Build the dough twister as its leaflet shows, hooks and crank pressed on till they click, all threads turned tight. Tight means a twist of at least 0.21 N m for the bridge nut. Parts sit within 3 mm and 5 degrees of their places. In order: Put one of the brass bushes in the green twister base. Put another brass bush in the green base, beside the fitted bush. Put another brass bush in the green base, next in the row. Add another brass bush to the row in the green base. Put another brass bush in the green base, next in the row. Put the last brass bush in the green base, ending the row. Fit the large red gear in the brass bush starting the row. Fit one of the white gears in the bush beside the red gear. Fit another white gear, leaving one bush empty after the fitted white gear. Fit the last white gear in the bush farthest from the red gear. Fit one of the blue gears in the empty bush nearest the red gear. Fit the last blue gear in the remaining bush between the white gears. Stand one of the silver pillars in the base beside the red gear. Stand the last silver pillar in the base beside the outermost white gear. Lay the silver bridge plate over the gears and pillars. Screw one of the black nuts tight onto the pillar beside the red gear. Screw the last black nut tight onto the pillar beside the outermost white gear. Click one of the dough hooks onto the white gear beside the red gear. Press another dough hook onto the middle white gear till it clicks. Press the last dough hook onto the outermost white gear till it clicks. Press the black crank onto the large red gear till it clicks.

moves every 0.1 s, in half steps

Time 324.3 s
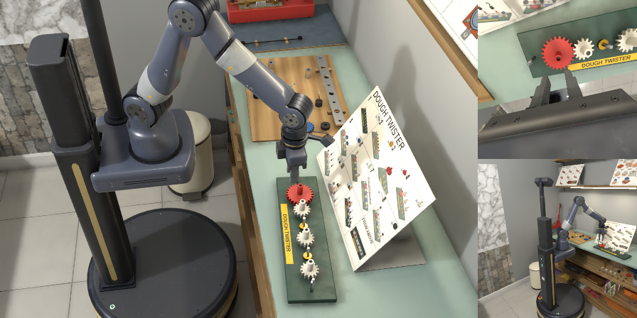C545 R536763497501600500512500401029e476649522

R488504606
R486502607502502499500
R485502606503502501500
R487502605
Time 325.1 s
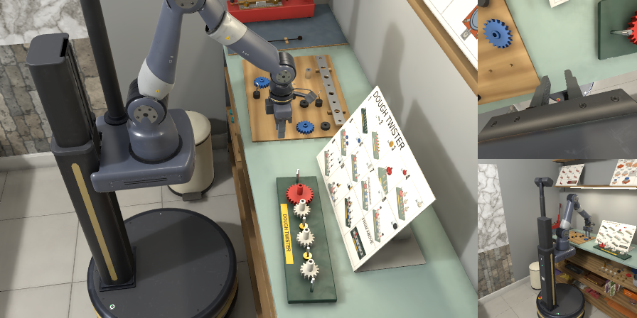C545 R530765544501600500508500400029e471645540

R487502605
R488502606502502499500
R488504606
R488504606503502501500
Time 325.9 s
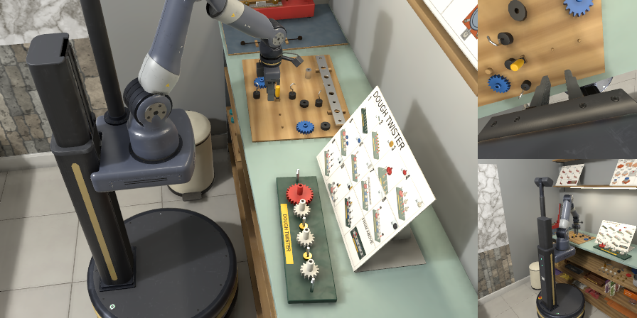C545 R524767591500600500504500400029e472648560

R488502606
R488504606
R487504605503502501500
R488510604
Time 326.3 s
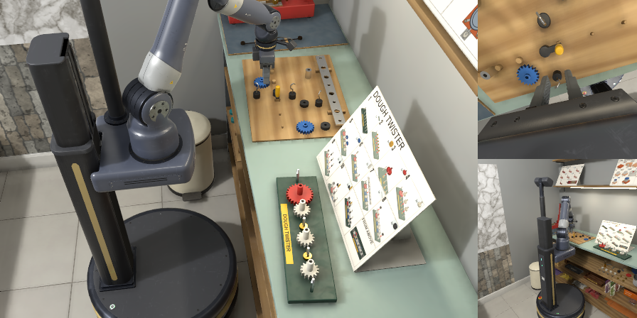C545 R522768611500600500503500400029e473653571

R488520599500502500500
R490528582500502500500
R493534552
R497530523
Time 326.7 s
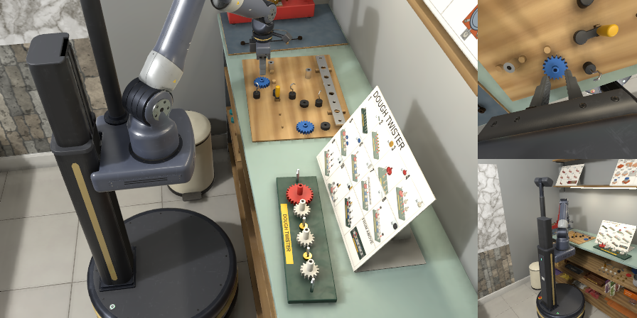C545 R520774632500600499501499400029e476661583

R499514505
hold
R499498498
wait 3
R500498496
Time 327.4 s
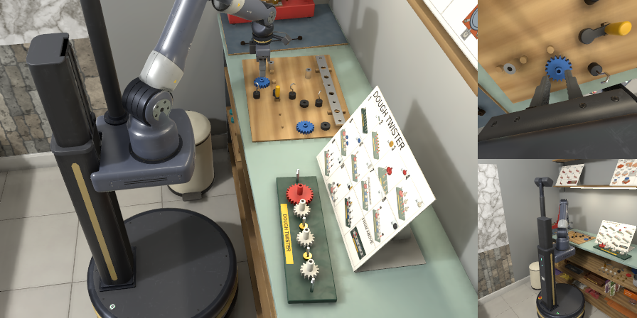C545 R520776633500600500501500400029e476662584

R499498494
hold
hold
hold
R499516498
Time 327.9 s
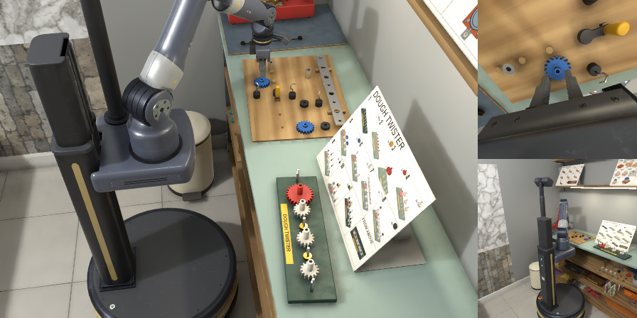C545 R520776632500600500501500400029e476662584

R501536497
R501542497
R499534498
R499518498
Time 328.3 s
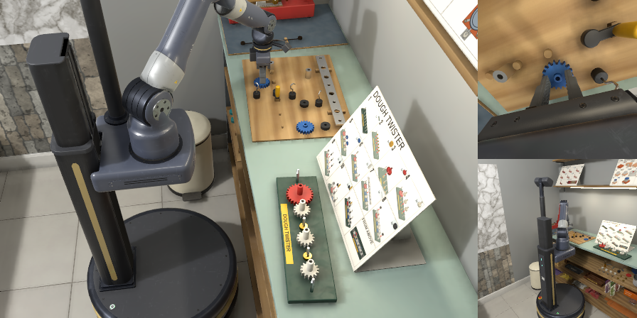C545 R520784632500600500501500400029e479665587

R499504498
R499498498
R499498498500500500481
hold
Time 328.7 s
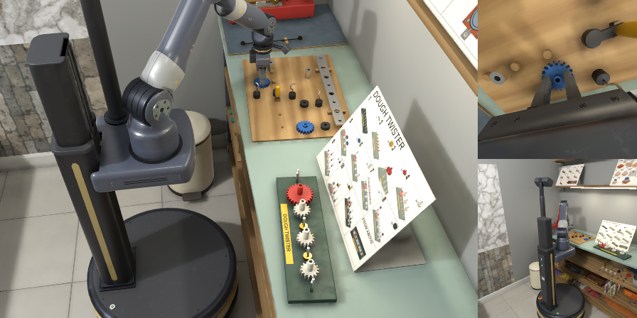C545 R520785632500600500501500400021e479666587

hold
hold
hold
hold
R499474498
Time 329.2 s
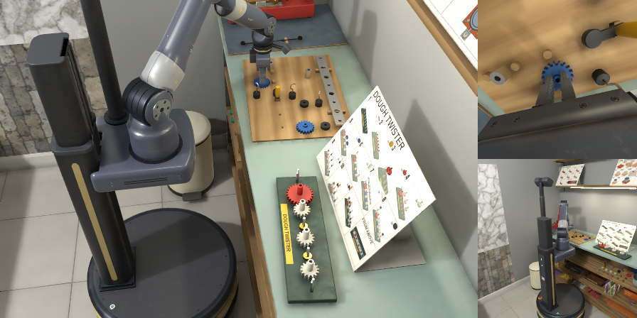C545 R520784632500600500501500400015e479666587

R498448497
R499422487
R501410474
R506424443500502500500
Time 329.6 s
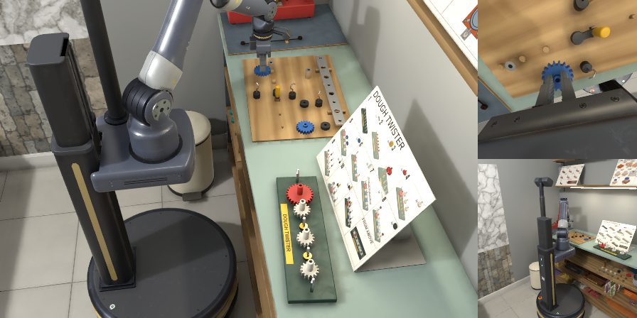C545 R520767629500600500501500400015e474658580

R510452413
R513478398501502502500
R515492394500502500500
R516498392
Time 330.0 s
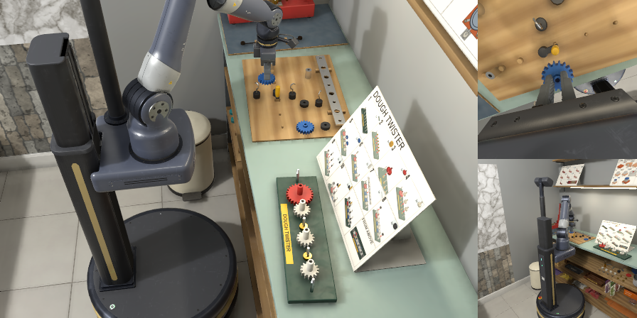C545 R523763607500600501499501400015e472650567

R514498393498502501500
R513498391498504501500
R515498390
R516496392499502498500
